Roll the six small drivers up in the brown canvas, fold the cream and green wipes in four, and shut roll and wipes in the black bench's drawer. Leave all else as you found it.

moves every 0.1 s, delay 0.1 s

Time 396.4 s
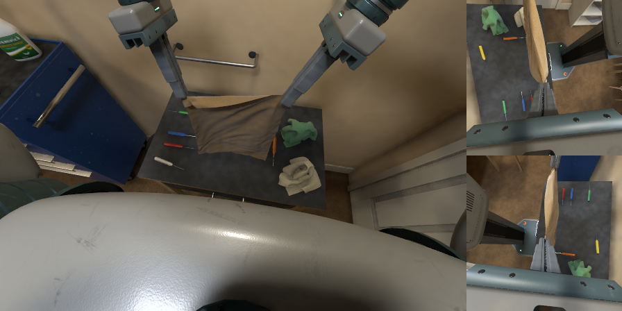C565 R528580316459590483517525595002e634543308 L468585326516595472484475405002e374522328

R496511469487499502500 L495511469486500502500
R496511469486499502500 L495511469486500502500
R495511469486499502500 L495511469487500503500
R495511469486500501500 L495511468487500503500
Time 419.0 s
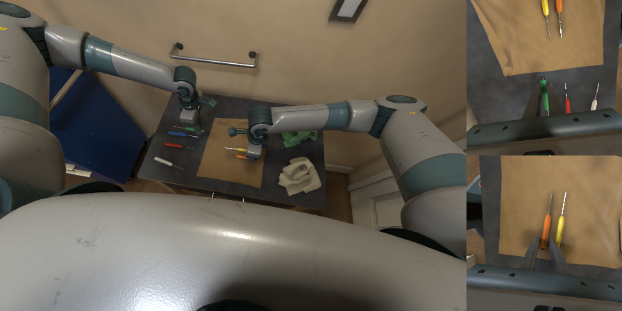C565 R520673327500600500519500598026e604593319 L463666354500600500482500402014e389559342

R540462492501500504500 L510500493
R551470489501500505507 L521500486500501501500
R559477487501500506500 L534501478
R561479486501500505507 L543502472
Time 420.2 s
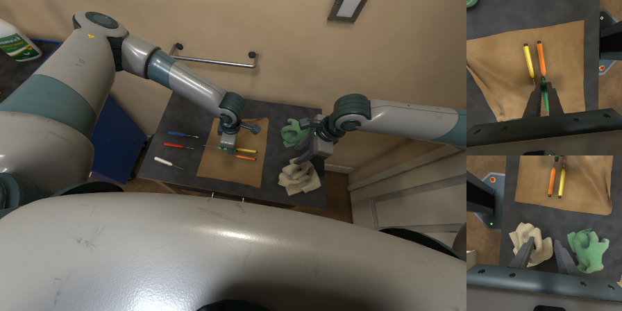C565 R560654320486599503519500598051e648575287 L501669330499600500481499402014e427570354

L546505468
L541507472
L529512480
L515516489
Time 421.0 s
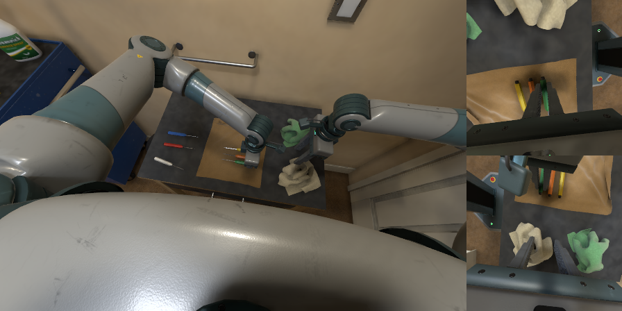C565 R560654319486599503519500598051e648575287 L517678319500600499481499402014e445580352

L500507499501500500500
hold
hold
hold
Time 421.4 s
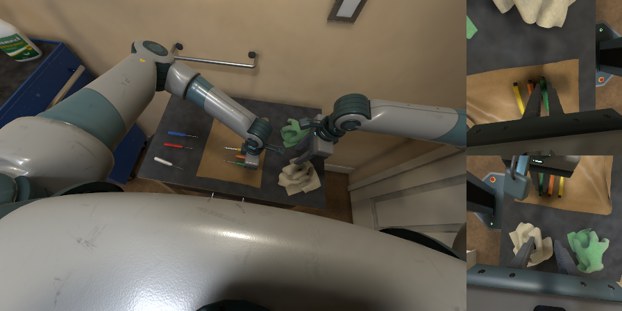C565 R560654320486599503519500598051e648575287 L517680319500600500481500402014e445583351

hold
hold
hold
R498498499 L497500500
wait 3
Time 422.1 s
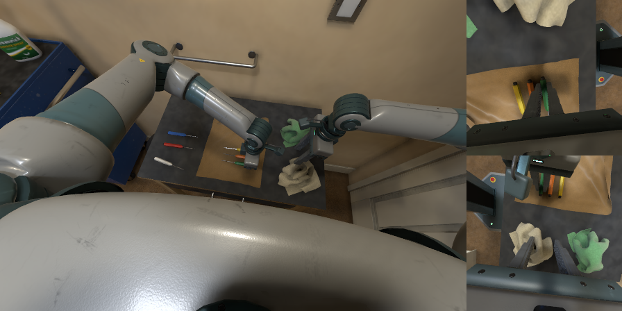C565 R560654319486599503519500598051e647575287 L517680319500600500481500402014e445583351

L499500499
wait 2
L499500499500500500514
L499500499500500500508
hold
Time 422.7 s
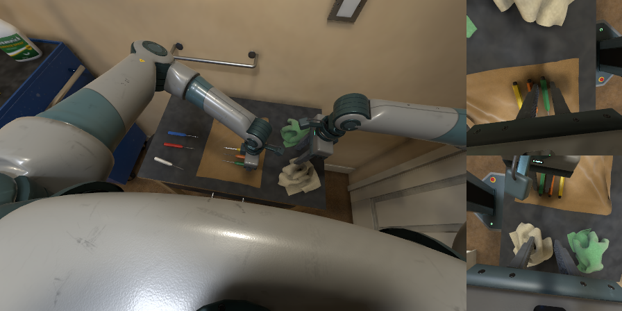C565 R560654319486599503519500598051e647575287 L517680319499600500481500402022e445583351

hold
hold
hold
L499493499
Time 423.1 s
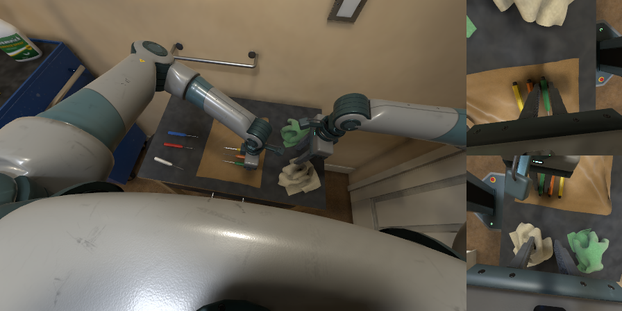C565 R560654319486599503519500598051e647575287 L517680319499600500481500402022e445583351

L499481499e499485505
L492472503
L480468509
L464473515
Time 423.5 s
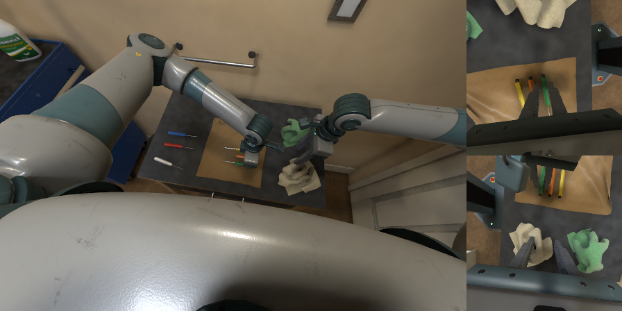C565 R560654319486599503519500598051e647574287 L515673320500600500481500402022e442577353

R498499500 L452483521
L444493524500500500503
L441498526
L440499525500499500500e437483491
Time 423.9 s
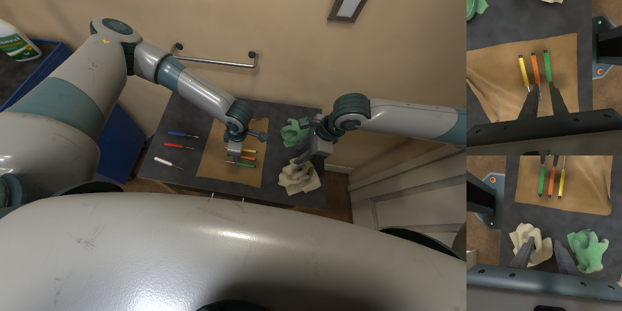C565 R560654320486599503519500598051e647574287 L500669327500600500481500402025e428572354

L440499526
L440499526
L439500525
L439499526
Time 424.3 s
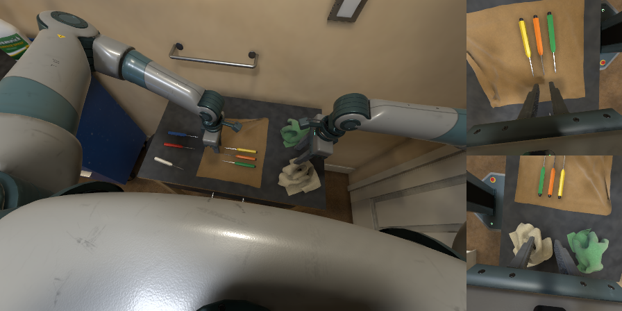C565 R560654320486599503519500598051e648575287 L480669336500600500482500402025e407567350

L440499526
L440499526500499500503e450484475
L440499526
L440499526
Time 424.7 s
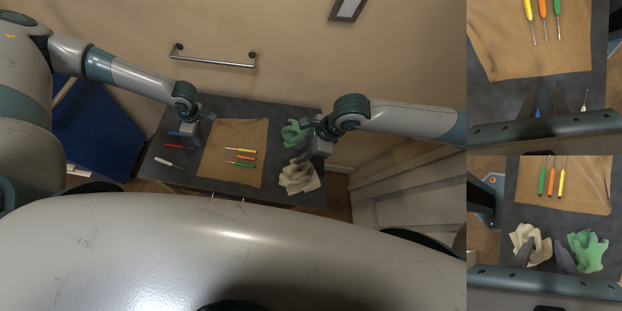C565 R560654320486599503519500598051e648575287 L458669346500600500482500402028e383560339

L440500525
L440499526
L441499526500499501500e468491474
L447503523e477493480
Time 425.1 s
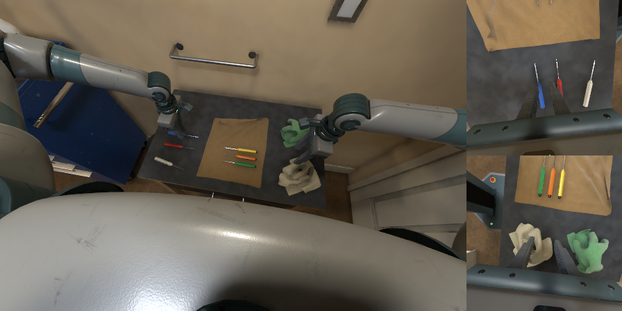C565 R560654320486599503519500598051e648575287 L437669355500600500483500401028e370557329

L458511518
L473519511
L486524505
L495524502
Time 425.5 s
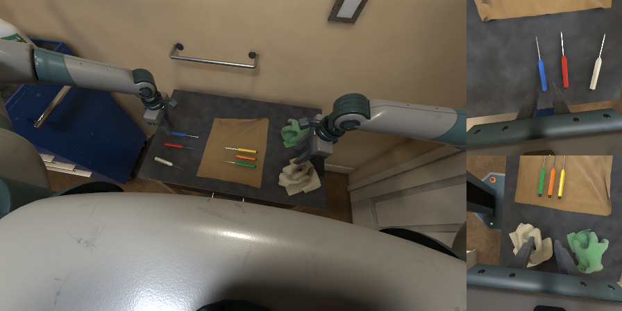C565 R560654320486599503519500598051e648575287 L426675360500600499483499401028e366558325

L499520500501500500500
L500513499
hold
L500502499
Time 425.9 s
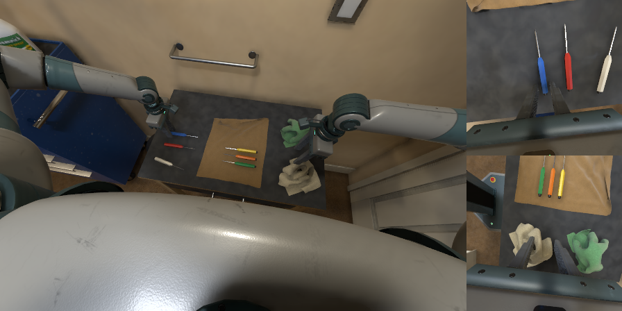C565 R560654320486599503519500598051e648575287 L426680360500600500483500401028e367561326

hold
L501499499500500500472
hold
hold
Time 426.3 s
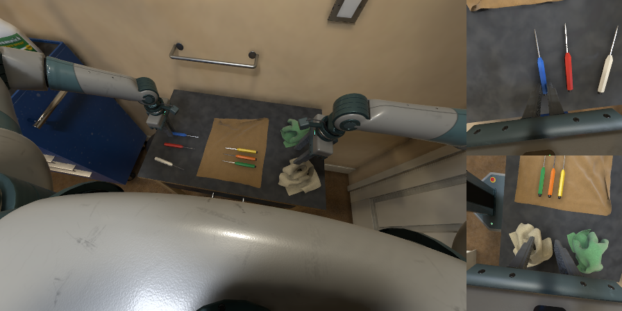C565 R560654320486599503519500598051e648575287 L426681360500600500483500401014e367562326

L500499499
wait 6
L501499499
hold
hold
L501487499
L503476498
L514470494
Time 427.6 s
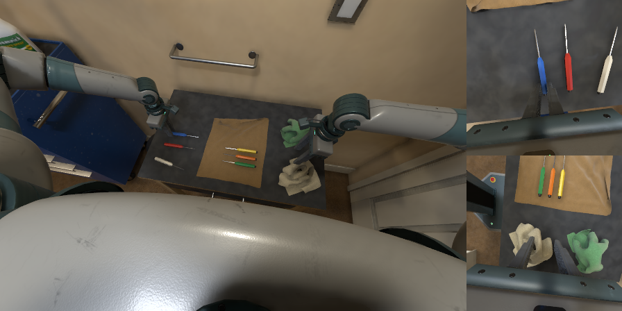C565 R560654320486599503519500598051e648575287 L426680360500600500483500401014e367561326

L529473487e510488511
L543481483
L552490479500501500500
L556496477
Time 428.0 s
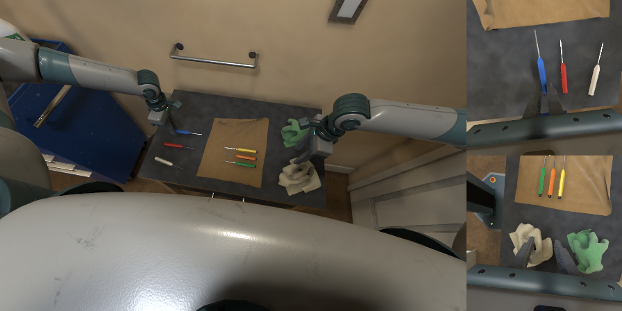C565 R560654320486599503519500598051e648575288 L434671358500600500483500401014e369557328

L558499476500501500500
L558499476500501500500e544509530
L558499475
L558498476
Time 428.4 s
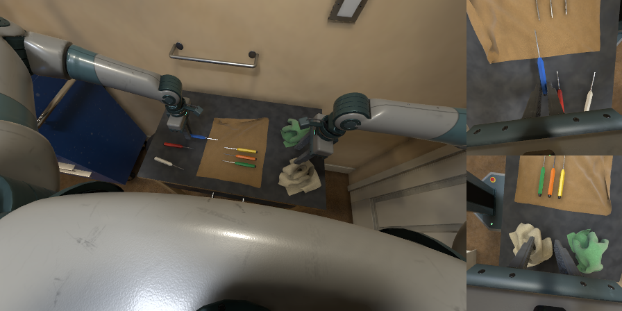C565 R560654320486599503519500598051e648574287 L453670350499600500482500402014e381560337

L558499476500501499500
L555501477
L550503479e549512519
L536509484e537512513
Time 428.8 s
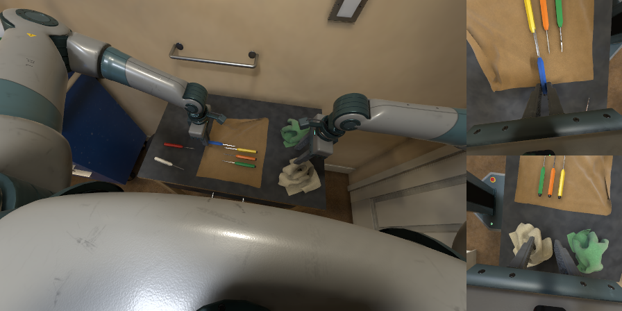C565 R560654320486599503519500598051e648575287 L472670342500600500482500402014e397564346

L521515490500501500500e525514507
L508519495
R499499499 L502520499
L499517499
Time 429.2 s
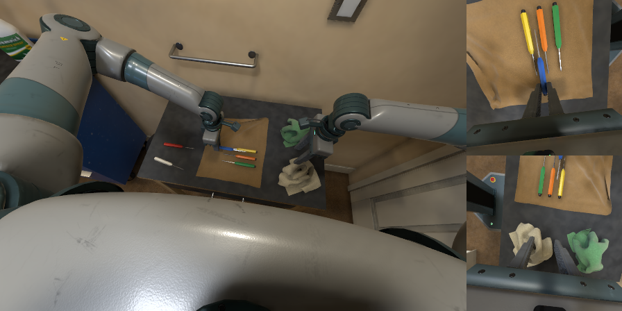C565 R560654320486599503519500598051e648574287 L482675338499600500481500402014e407570349

L499513499
hold
L500503499
hold
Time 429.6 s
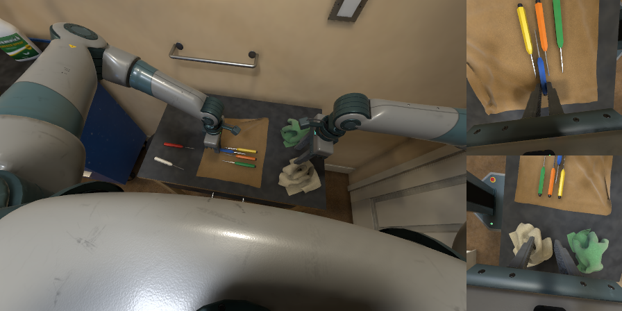C565 R560654320486599503519500598051e648574287 L482680338499600500481500402014e408572349

hold
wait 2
L499499499500500500514
L499499499500500500508
hold
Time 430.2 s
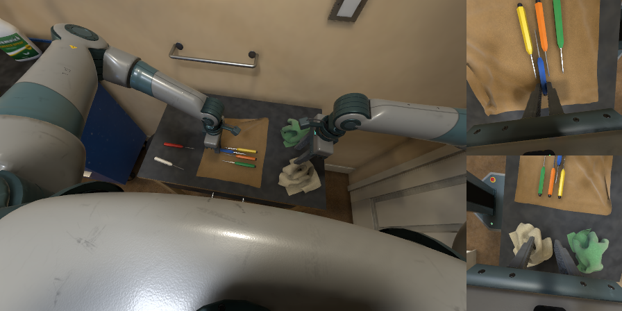C565 R560654320486599503519500598051e648574287 L482680338500600500481500402016e408572349

hold
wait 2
L500497499
L500487499
L497476500
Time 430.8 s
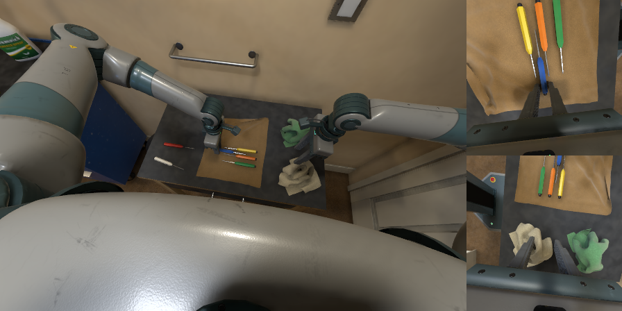C565 R560654320486599503519500598051e648574287 L482679338500600500481500402022e408572349

L484470501
L468471503500499500503
L452479504
L441489505e445480477
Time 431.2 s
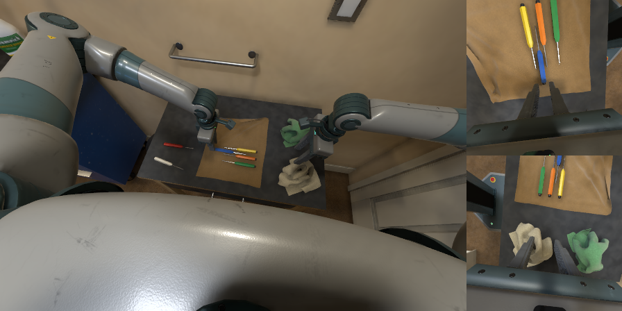C565 R560654320486599503519500598051e648574287 L473669339500600500481500402025e397565346

L435496505500499500500
L433499506
L433500506
L433499506500499501504
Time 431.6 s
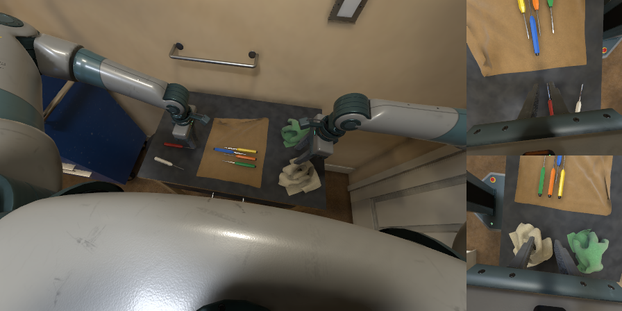C565 R560654320486599503519500598051e648574287 L454669341500600500482500402025e383561339

L433499506500498500500
L435501506e453500454
L445507505
L458515503500499501500
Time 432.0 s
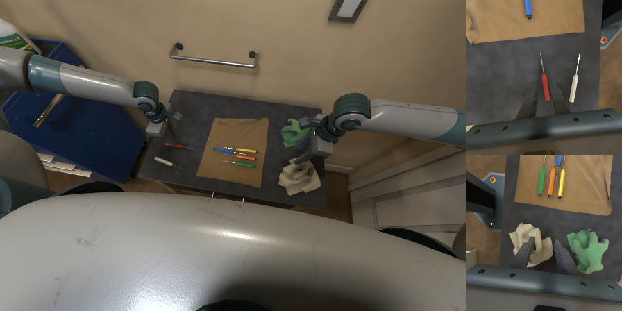C565 R560654320486599503519500598051e648574287 L432669344500600500484500401029e364558324

L476521502
L488525501
L497523500
L499517499
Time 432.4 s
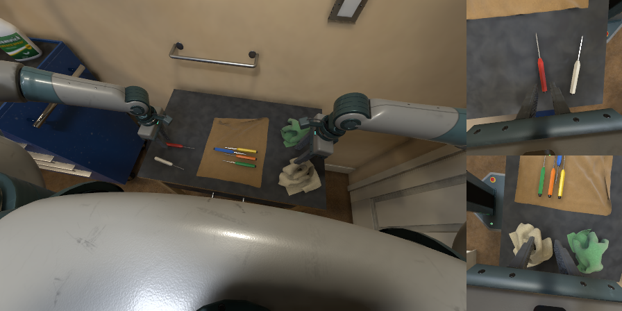C565 R560654320486599503519500598051e648574287 L424676345500600500484500401029e359561317

L500510498
hold
hold
L501499499500500500471
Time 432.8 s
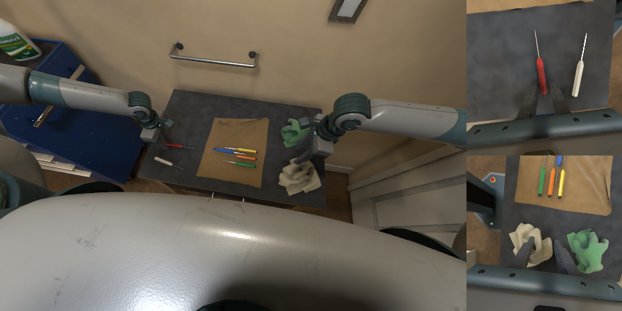C565 R560654320486599503519500598051e648574287 L424680345499600500484500401029e360563318

hold
hold
hold
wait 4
L500488499
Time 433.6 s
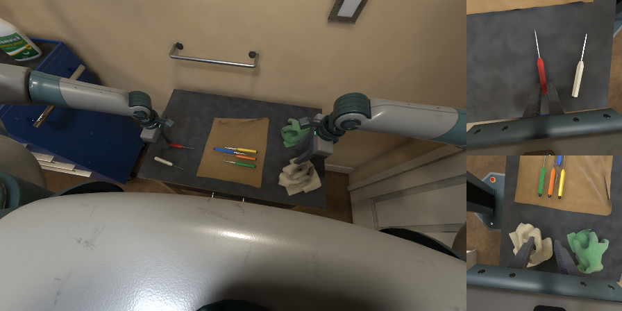C565 R560654320486599503519500598051e648574287 L424680345499600500484500401014e360563318

L502478499
L514471496
L528473492500501500500
L543481488e523497526
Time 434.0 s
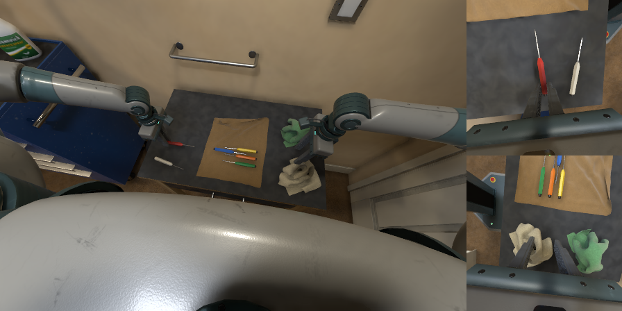C565 R561653320486599503519500598051e648574287 L426673344500600500484500401014e359561317

L553490486
L558496485500501500500
L560498484
L560499484500501499500
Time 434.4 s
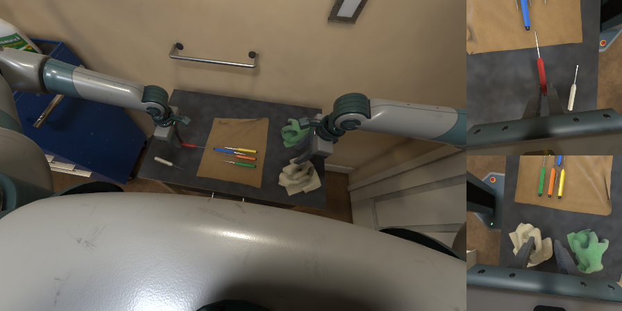C565 R560654320486599503519500598051e648574287 L446670339499600500483500401014e372563330

L560499483500501499500e552514535
L560499484e555512534
L559499484500502500500e557514531
L556501485e556516526
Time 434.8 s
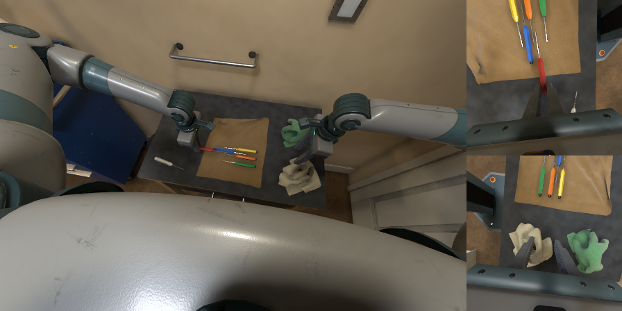C565 R560654320486599503519500598051e648575287 L464670335500600500482500402014e385567339

L551503486e551515521
L535509490
L520515493
L508519497500500499500
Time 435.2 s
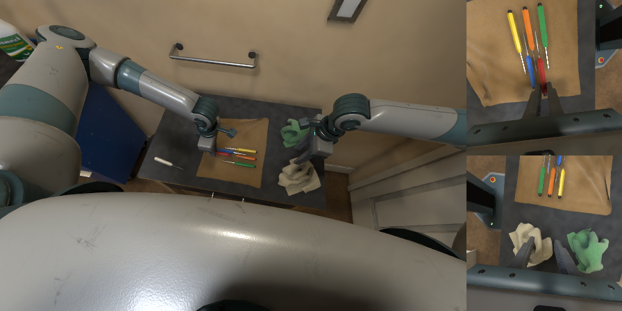C565 R560654320486599503519500598051e647575287 L480673331499600500481500402014e403573347

L502520498
L500517499
L499513500
hold
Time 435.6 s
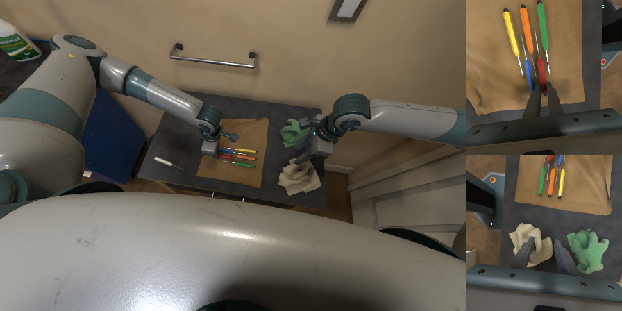C565 R560654320486599503519500598051e648575287 L481679331500600500481500402014e405577347

hold
hold
hold
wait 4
L499500499500500500514
